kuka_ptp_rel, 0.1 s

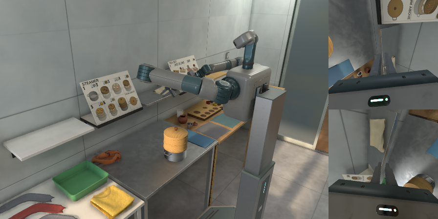R joints 86 49 -92 125 43 -52 -18, 660 -110 451, 65 45 -61, -63 -12 -77, 15. L joints 105 35 -115 132 32 -72 27, 641 105 451, 78 -16 -61, 63 13 77, 15. Torso joints 935. Base. Camera -606 1424 1126, 63 -67 -40, -73 -69 1

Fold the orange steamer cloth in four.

R: PTP_REL {A1 0.00, A2 0.06, A3 0.02, A4 0.11, A5 -0.03, A6 -0.04, A7 0.04}
L: PTP_REL {A1 0.02, A2 -0.03, A3 0.02, A4 0.09, A5 0.00, A6 -0.11, A7 0.05}
SET_base({forward 5.2, left 28.0, turn_left -0.74})
